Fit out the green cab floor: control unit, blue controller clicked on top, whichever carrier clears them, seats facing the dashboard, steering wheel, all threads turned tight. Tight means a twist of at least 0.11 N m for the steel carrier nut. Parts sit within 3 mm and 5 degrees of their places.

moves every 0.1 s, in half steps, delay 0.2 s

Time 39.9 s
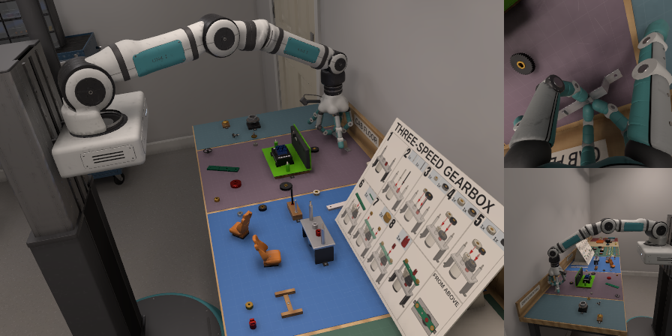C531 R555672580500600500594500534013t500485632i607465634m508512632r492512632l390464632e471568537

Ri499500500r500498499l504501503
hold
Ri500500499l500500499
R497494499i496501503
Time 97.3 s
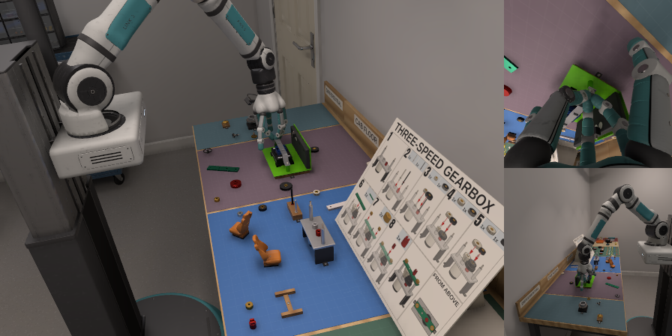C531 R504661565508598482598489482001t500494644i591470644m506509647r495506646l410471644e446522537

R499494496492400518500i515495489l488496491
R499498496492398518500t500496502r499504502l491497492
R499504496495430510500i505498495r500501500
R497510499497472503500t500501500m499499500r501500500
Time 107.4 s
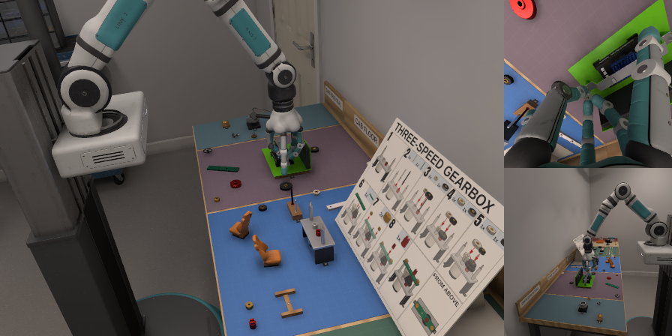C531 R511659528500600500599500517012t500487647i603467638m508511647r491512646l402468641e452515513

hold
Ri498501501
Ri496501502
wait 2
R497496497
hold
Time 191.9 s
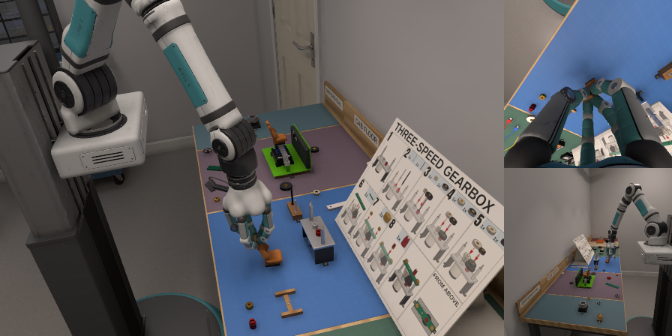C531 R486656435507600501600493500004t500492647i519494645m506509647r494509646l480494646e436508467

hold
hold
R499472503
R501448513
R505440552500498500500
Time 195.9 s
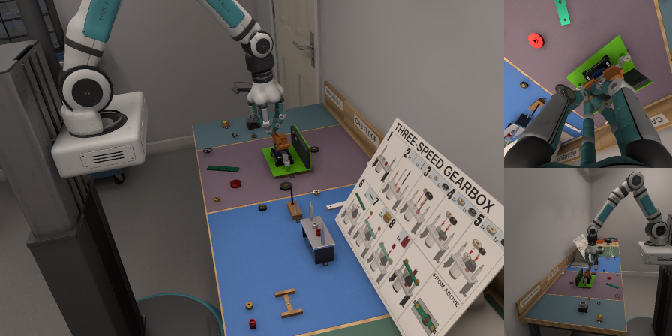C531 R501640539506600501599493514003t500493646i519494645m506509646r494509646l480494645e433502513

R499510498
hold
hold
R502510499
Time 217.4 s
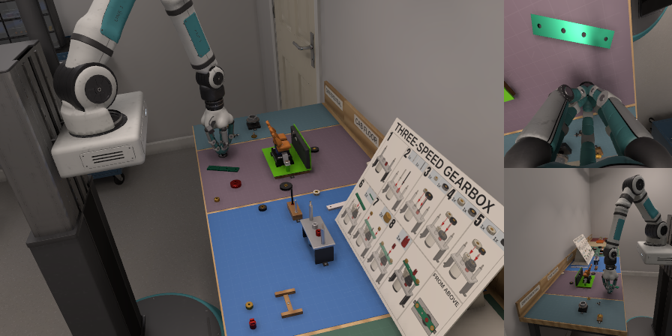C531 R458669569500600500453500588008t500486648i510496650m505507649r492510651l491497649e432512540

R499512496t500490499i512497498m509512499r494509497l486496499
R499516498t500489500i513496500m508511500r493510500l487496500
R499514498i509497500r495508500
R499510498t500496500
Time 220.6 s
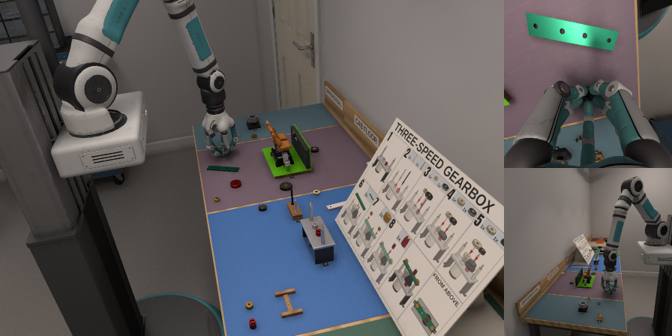C531 R459672569500600500453500588017t500485646i516494647m509514647r491514647l483494647e434514541

R497494497t500513493i480506488m489483488r511483488l520507488
R497490497t500514492i479507487m489482487r512482487l521508487
R499486498i481507487m490486489l519507487
R499484498i484506489m492490492r509488490
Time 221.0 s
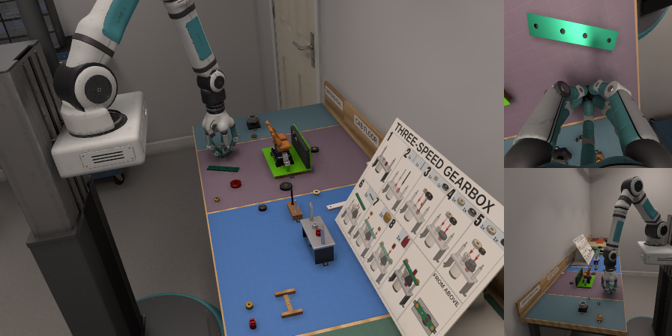C531 R459671569500600500453500588000t500493642i511496644m505506642r494507643l489496644e433514541

R499488498t500493504i503500502m504506504r498504503l497499502
Rt500496505i499501503m502503505r500502504l500500503
Rt500497504i499501502r500501503
Rt500501502i495502500m499499502r502498501l504502500
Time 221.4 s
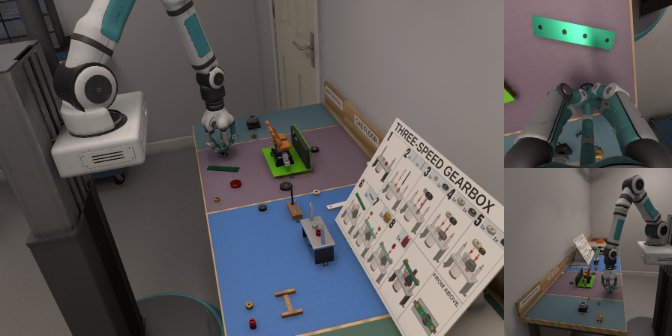C531 R459669569500600500453500588004t500491643i512496646m506507643r493509645l488496645e432512540

Rt500504501i492503500m497496500r504495500l507502499
R499496498t500497501i498501499m500501500r500501500l501500499
R499484498t500493500i503499498m502504499r497504499l497499499
R499470498t500491499i505498497m504506499r496506498l495499498
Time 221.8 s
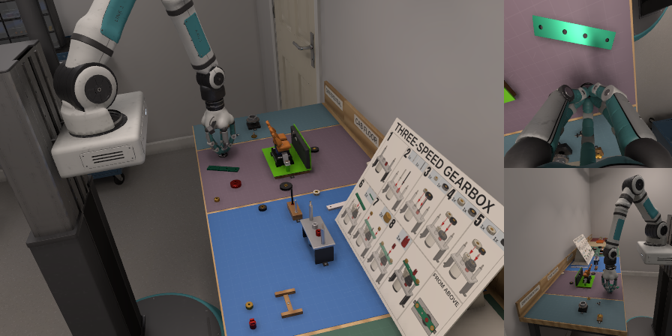C531 R459669569500600500453500588005t500491647i512496650m507509648r493509648l488496648e432512539

R497466499
R497472499
R499484498t500499500l498499500
R499494498i501500500
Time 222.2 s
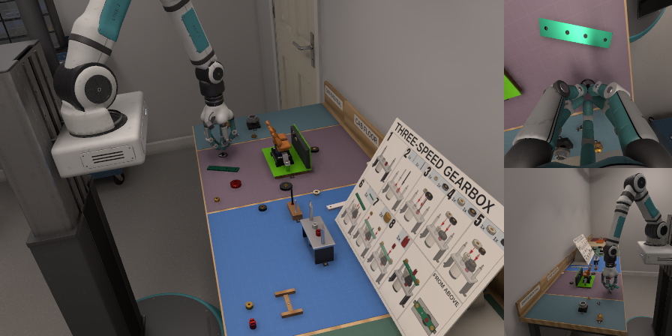C531 R459663569500600500453499588020t500482646i516495647m510514647r490514646l484495646e429508536

hold
hold
R499498498t500497502i505498502m502503501r498503502l495498502
Rt500480506i529491507m512517505r488517506l475492507
Rt500454506i564479502m527537506r473538506l437479502
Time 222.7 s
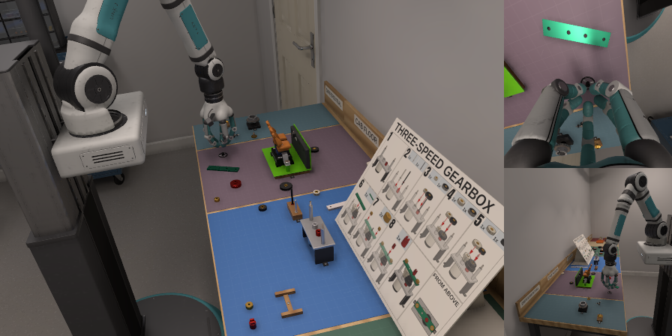C531 R459662569500600500453500588022t500481647i517494647m511515647r489515647l482494647e428508536

Rt500438500i584473485m536550500r463550500l421474489
Rt500448495i569478478m532544495r468544495l428477477
Rt500469493
Ri516495488
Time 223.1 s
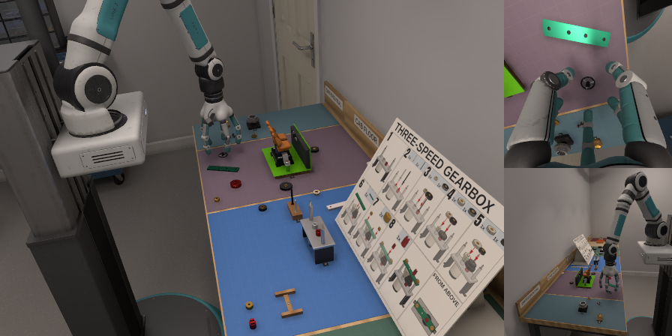C531 R459662569500600500453500588119t500430653i584473648m539553653r461554653l419473649e429508536

Ri508497493l492497493
hold
R499498498500498500500t500507500m499499500r501499500l498499498
R499498498500492500500t500512500m497496500r503496500
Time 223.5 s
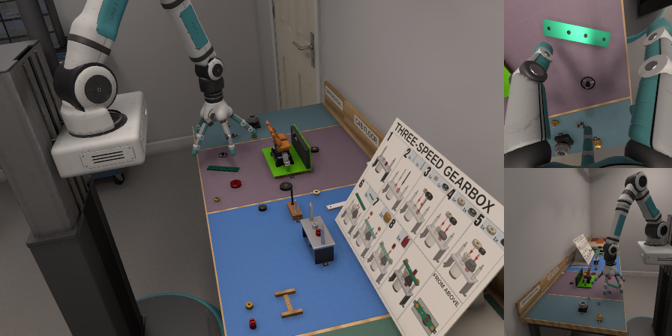C531 R459662569500600500453500588158t500410647i611464631m552572647r448572647l389464631e429508536

R499498498500486500500t500512500m495493500r505493500
R499498498500482500500t500509499m494492499r506492499
R499498498500482500500t500506499m494492499r506492499
R497498497500484500500t500505499m494492499r506492499
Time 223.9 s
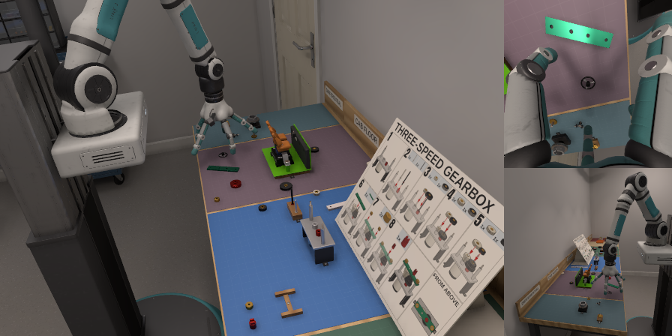C531 R459662569499600500447500585146t500422647i613463629m549567647r452567647l388463629e429508536

R497498497502484499500t500504500m494491500r506492500
R499498498502482499500t500505500m493491500r506491500
R499498498500482500500t500506500m493490500r506491500
R499498498500482500500t500507500m493490500r507490500
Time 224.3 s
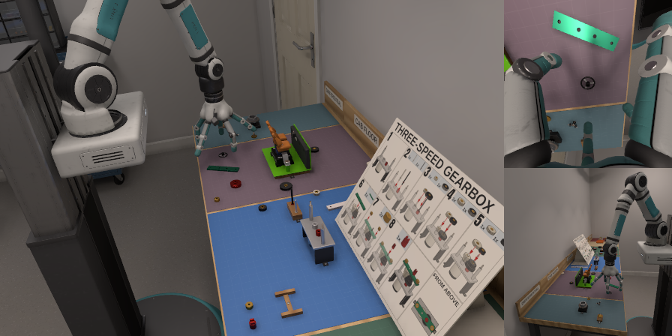C531 R459662569500600501436499577125t500429646i613463629m541557646r459557647l388463629e429508536

R499498498500482500500t500507500m493490500r507490500
R499498496500484500500t500507500m493491500r507490500
R497498497500484500500t500508500m493491500r507490500
R497498499499484498500t500508500m493490500r507490500
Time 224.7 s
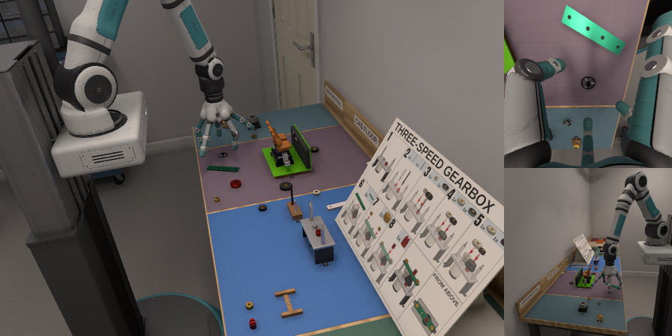C531 R459662569499600500426499568102t500437646i613463629m533545646r467546647l388463629e429508536

R499498498501482497500t500508500m493490500r507490500
R499498498502482499500t500509500m493490500r507490500
R499498498500484500500t500510500m493491500r507490500
R499498498500484500500t500511500m493491500r507490500
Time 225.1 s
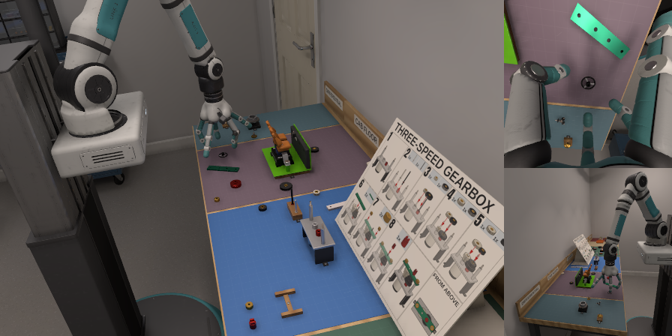C531 R459662569500600500417500556074t500448646i613463629m524533646r476533647l388463629e428508536

R497498499500482500500t500511500m493490500r507490500
R499498496500482500500t500511500m493490500r508490500
R499498496500482500500t500511500m493490500r508490500
R499498498500484500500t500511501m494491500r504495500
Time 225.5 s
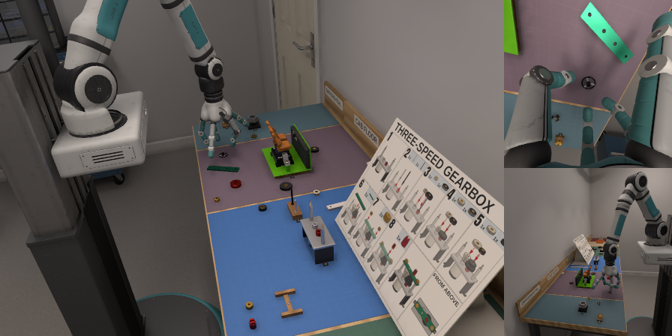C531 R459662569500600500411500546051t500459646i613463629m517524647r483523647l388463629e428508536

R497498499500484500500t500511500m497495499r504495499
R497498499500482500500t500511500m497497499r502497499
R499498498500482500500t500512500
R499498498502484499500t500504498m497496498r503496498l500500501
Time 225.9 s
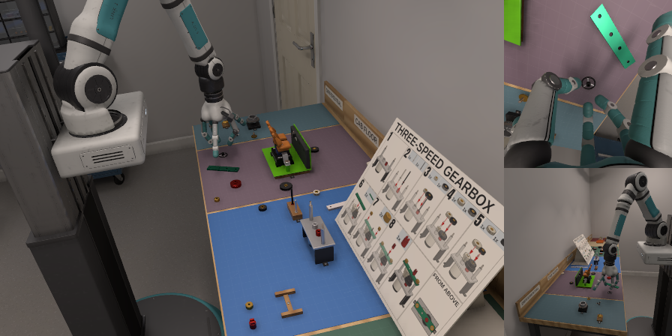C531 R459662569500600500406500535028t500473647i613463629m511515647r488516647l388463629e428508536

R499500496502484499500t500512493i497501503m492489494r508489494l504502504
R499500496500482500500t500502500i500501500m500500501r500500501l500501500
R499500498500482500500t500504499i499500500m499499499r501498499
R499500498500482500500t500511494i498501502m494493494r506493494l500499500
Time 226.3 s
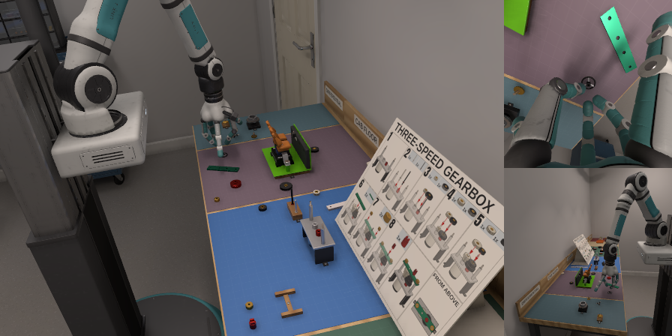C531 R459662569500600500403500522010t500484643i612464630m507509644r493509644l389464631e429508536

R499500498500484500500t500498502i502499498m502503502r498503502l496498496
R499502498500484500500t500499501m500501501r500501501l497498497
R497504499500482500500t500503499i501500499m496497498r504496498l499500499
R497504499500482500500t500497502i503499497m501503501r499503501l498499498
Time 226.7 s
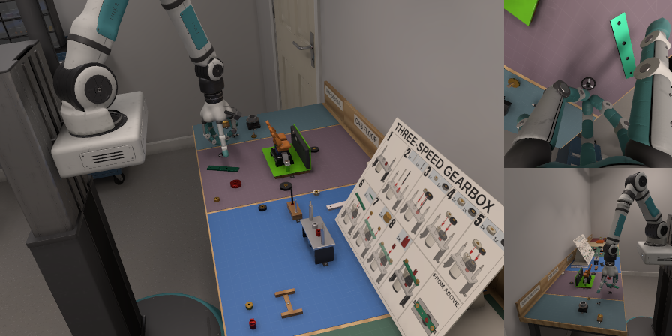C531 R459663569500600500400500509007t500488643i610464632m507508644r492508644l390464632e429508536

R499504496500482500500t500496503m503504502r497504502l497499497
R499506496500484500500r497506503
R499506496502484499500
R497506499502482499500i503499497
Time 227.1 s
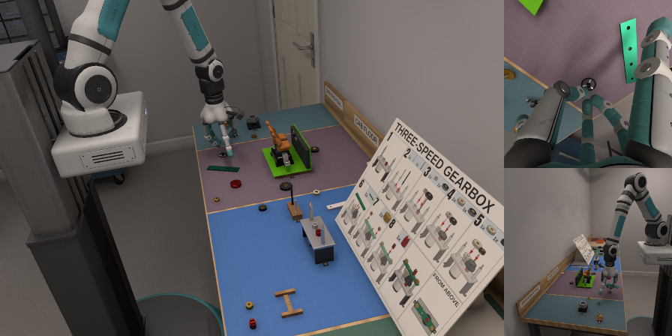C531 R459664569500600500400500496014t500485646i610464632m508511645r491511646l389464631e430509537

R497506499500484500500
R499506498500490500500
R499506498500494500500
R499506498
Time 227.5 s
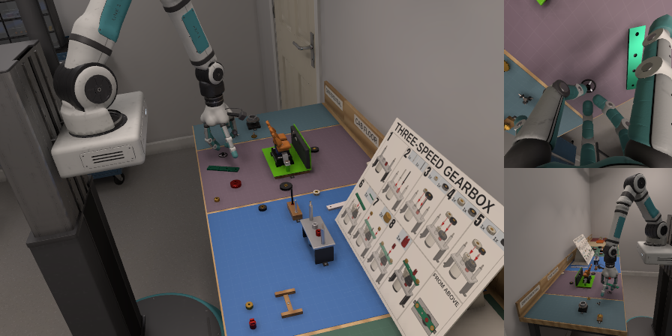C531 R459666569500600500401500484018t500483647i611464631m510513646r490513647l389464630e431510538

R499506498
R499506496
R497504497
R497502497
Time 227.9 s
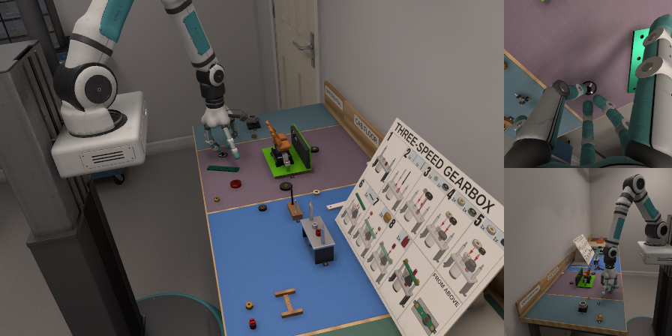C531 R459668569500600500402500482018t500483647i611464631m510513646r490513647l389463630e432512539

R499502498
R499502498
hold
hold
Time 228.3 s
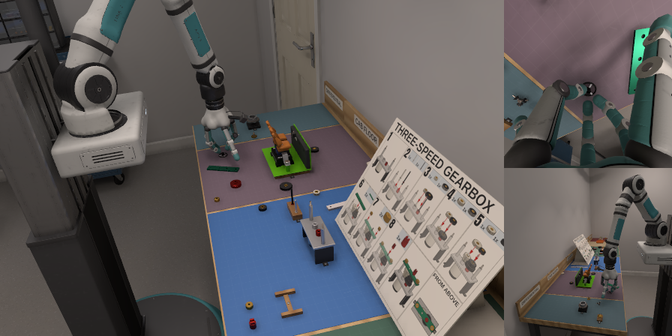C531 R459669569500600500402500482018t500483647i611464631m510513646r490513647l389463630e432512540

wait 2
R499506496
R499512496
R499514498
R499508498
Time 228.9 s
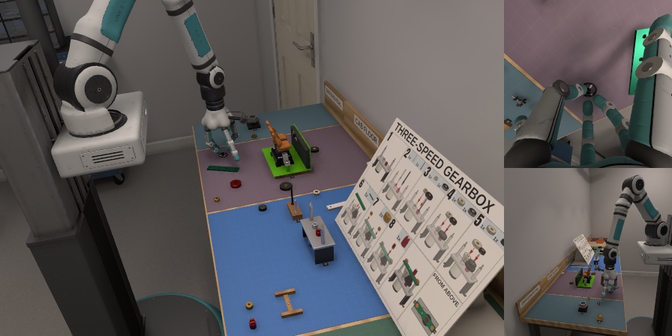C531 R459670569499600500402499482018t500483647i611464631m510513646r490513647l389463630e433513540

hold
R497500497
Rt500502500i502499498m499499501r501499500l499500499
Rt500505500m497497500r503496500
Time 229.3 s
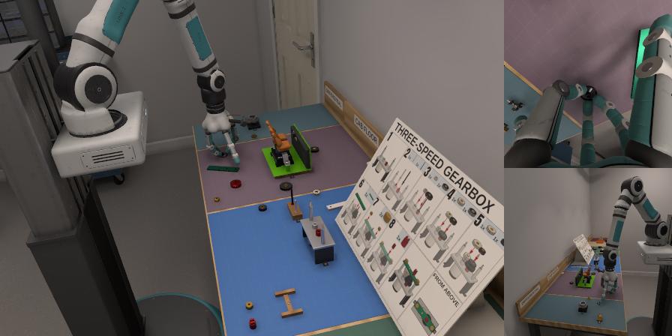C531 R459672569500600500402500482018t500483647i611464631m510513646r490513647l389463630e433514541

Rt500505500
Rt500501500i501500499m497496500r503496500
Rm497496500r503496500
R499498498t500502499m500499500r501499500
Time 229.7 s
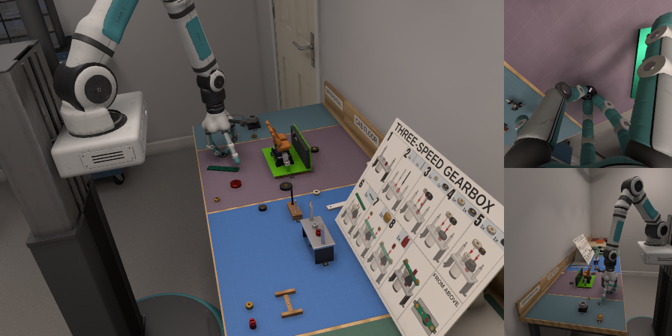C531 R459672569500600500402500483011t500487647i613463629m508511646r492510647l390464631e433514541

Rt500507497i499500501m499499498r502498498l499500499
Rt500510495i496501503m498499497r502498497l502501502
Rt500509496i494502505m497497497r503496497l505502504
Ri494502505l505502504
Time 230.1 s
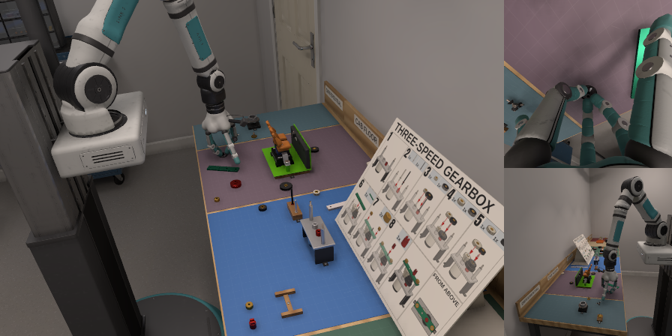C531 R459672569500600500402500483009t500487647i610464632m508510646r493509647l391465632e433514541

Ri494502505l505501504
Ri494502505l506502504
hold
hold
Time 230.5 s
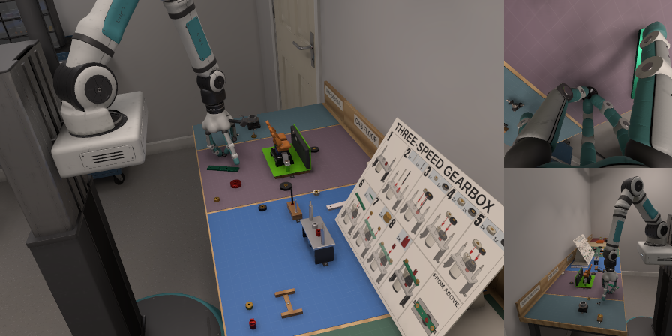C531 R459672569500600500402500483009t500487647i603466637m507510646r493509647l396466637e433514541

R499498498i500500499l504501502
R499496498l505501503
R499492498
R499490498l504501502
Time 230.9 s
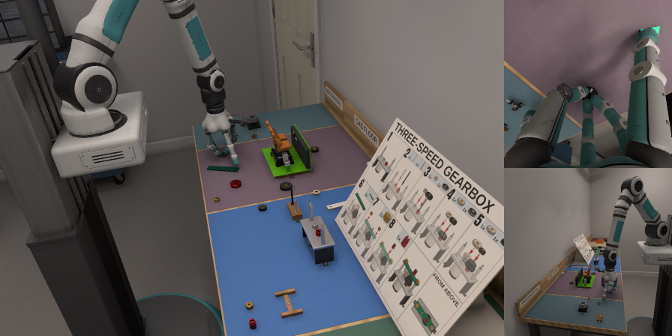C531 R459672569500600500402500482009t500487647i599468640m507510646r493509647l402468641e433514541

R499488498
R497486499
R497488497
hold
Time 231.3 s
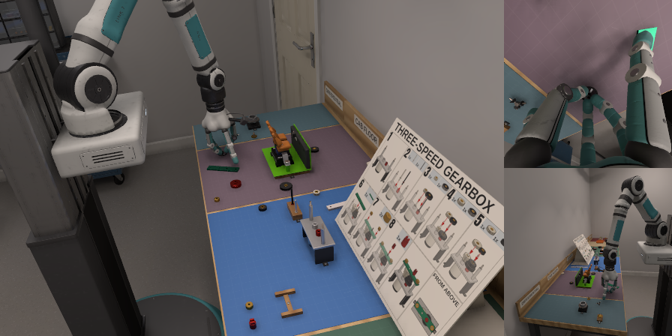C531 R459670569500600500402500483009t500487647i598468642m507510646r493509647l406469643e432512540

R499498498
hold
hold
hold
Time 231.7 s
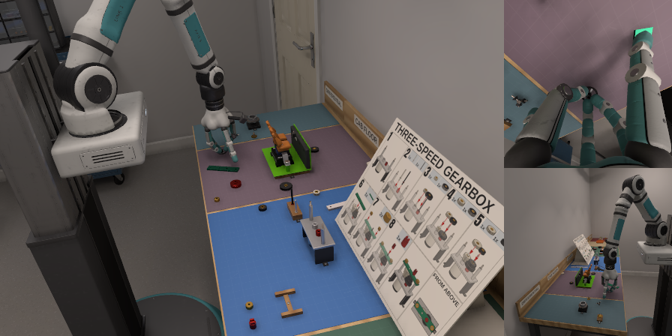C531 R459669569500600500402500483009t500487647i598468642m507510646r493509647l406469643e432512540

R499498496495500493500m498498499r503495497
R502496495490500487500
R505494496491500482500
R509492495493498481500
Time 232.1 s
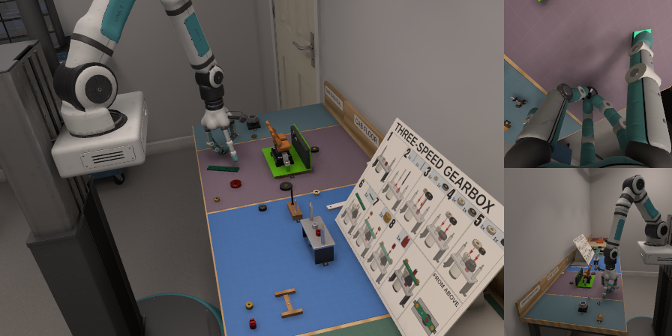C531 R459669568504600496402503482009t500487647i598468642m507510646r493509647l406469643e431512541

R514492492495498481500
R518490491496498478500
R520490490498498477500
R522490489499498477500
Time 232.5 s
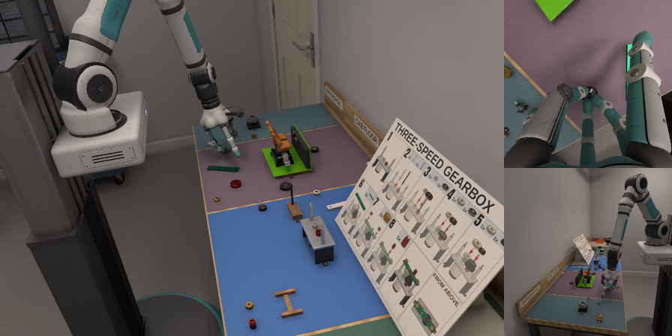C531 R463667567519598492403517481009t500487647i598468642m508510646r493509647l406469643e427511542

R524492491501498476500
R526494490504498477500
R526496490507496478500
R528496489510496477500
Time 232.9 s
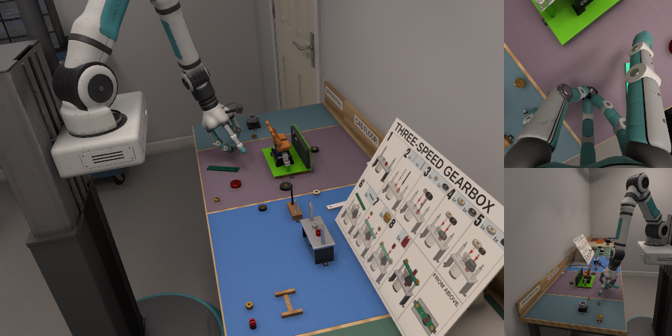C531 R468666565535593493408533479009t500487647i598468642m507510646r493509647l406469643e426511542

R528496489512498476500
R529498491515498477500
R529500491515498477500
R529502491517498476500
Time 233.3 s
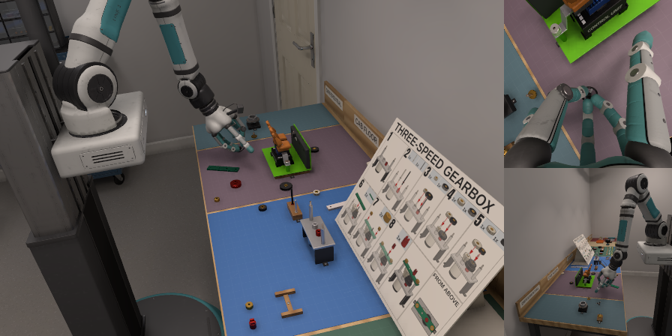C531 R475665563550587501415549481009t500487647i598468642m507510646r493509647l406469643e428512543

R527504492517498478500
R526504494515500477500
R524504495508500477500
R522504496507500478500
